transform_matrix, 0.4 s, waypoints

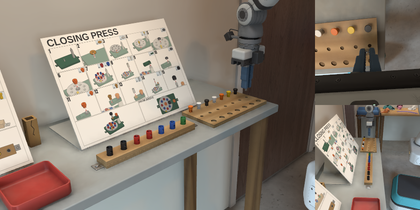R 540 40 53, 1 1 -100, 22 -98 -1, 8. Camera -276 777 424, 83 -42 -38, -46 -89 -3
matrix: 0.976 0.218 0.005 0.540 0.217 -0.976 0.007 0.040 0.007 -0.006 -1.000 0.053; gripper: 0.008

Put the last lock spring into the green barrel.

matrix: 0.976 0.218 0.004 0.520 0.218 -0.976 0.007 0.113 0.006 -0.006 -1.000 0.085; gripper: 0.005
